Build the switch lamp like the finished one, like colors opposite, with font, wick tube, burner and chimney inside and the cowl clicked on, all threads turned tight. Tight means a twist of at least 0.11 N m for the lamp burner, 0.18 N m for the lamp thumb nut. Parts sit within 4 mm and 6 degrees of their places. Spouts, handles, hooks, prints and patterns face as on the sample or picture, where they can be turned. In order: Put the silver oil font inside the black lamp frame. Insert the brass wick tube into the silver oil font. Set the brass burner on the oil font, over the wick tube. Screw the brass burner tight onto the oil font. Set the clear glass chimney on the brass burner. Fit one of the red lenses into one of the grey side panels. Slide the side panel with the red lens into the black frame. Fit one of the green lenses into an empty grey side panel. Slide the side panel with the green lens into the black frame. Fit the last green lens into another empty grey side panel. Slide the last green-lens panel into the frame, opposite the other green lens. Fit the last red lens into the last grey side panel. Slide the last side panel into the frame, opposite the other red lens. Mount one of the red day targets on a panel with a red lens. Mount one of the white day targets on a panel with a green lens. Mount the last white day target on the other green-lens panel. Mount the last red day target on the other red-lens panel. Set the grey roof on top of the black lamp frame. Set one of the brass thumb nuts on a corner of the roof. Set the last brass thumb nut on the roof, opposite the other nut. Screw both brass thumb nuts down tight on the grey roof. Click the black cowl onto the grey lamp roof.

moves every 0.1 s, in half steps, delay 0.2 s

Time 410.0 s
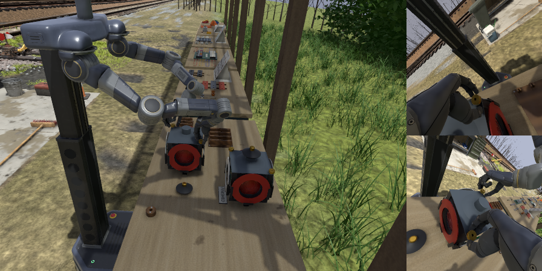C529 R507660521500600500444500583018t515530624i524564625m506561625r490540559l479540553e456602476 L470659561500600500597500524031t515476624i524430625m506430625r490460563l479461558e460590625

R492500500500602500500t503520494i498490497m500492497 L494498500500392500500r500500502e424522581
R494500500500602500500t504522493i498489497m500491496r499501499l500501499 L496498502500392500500e425512573
R494500502502598500500m500490496 L496498502498396500500
R494500502502592500500t505521493i498488496r499501499 L496500500498402500500e437502549
R494500502500588500500r500501499 L496500498500406500500e437520533
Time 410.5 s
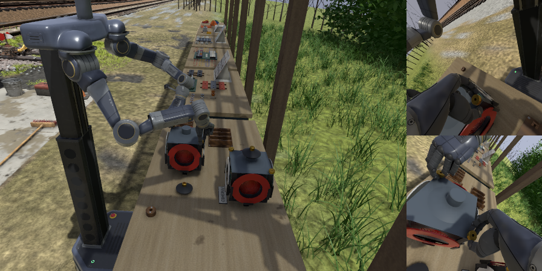C529 R507659521500600500533500594017t513531624i524564626m506562625r490542557l478541551e435620461 L469659562500600501531499595031t515476624i524430625m506430625r490460566l478461559e441595647

R494500504500584502500 L496498498500410500500e436544515
R494500504500582500500 L496498498500412500500
R494500504500584500500 L496500500500412500500e432582477
R494500504500586500500t506521493r500501500 L498500500500408500500
R494500504500590502500 L500498500502402498500
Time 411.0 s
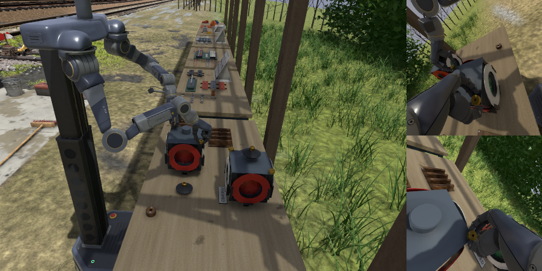C529 R507659521500600501591499541017t513531624i524563625m506562625r490543556l478542551e422631465 L468659561499600500449500586031t515476624i524430625m506430625r490460566l478461559e423604655

R496500506498596502500 L500498500502396498500
R496500506498602502500e553484551 L500498500502416500500
R496500506500602500500 L498500502502458500500
R498500506498602500500 L498504504502488500500
R498500506498602502500
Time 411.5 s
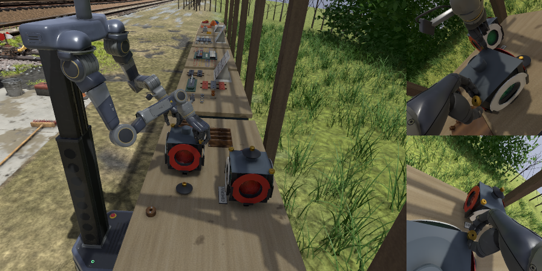C529 R506659521500600501589501455017t514531624i524564625m506562625r490543556l478542551e427632478 L469658561500600499402500522031t515476624i524430625m506430625r490460566l478461559e407629635

R498500506498578500500
R498498506500538500500
hold
Rt506521493
hold
